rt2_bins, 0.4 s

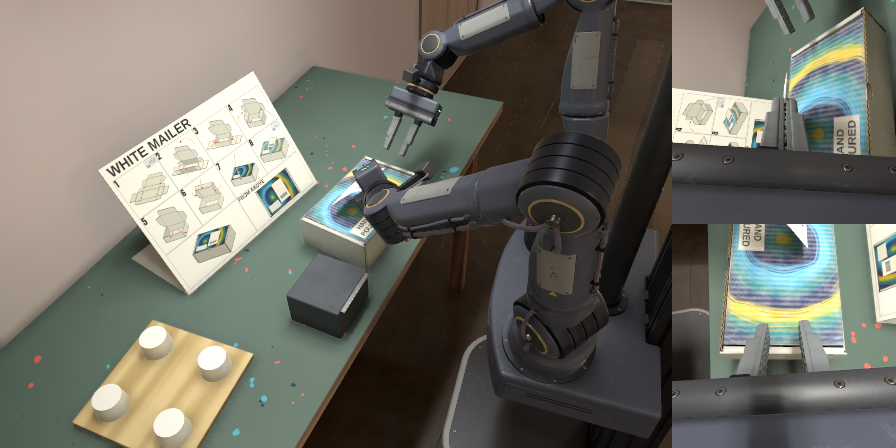R 437 -149 134, 24 65 -72, 97 -18 15, 28. L 430 19 179, 43 -81 -39, -53 12 -84, 0. Base. Camera 129 824 872, 32 -66 -68, -93 -36 -9

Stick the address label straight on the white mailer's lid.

0 153 141 126 107 154 115 190 140 82 123 129 136 124 253 128 128 128
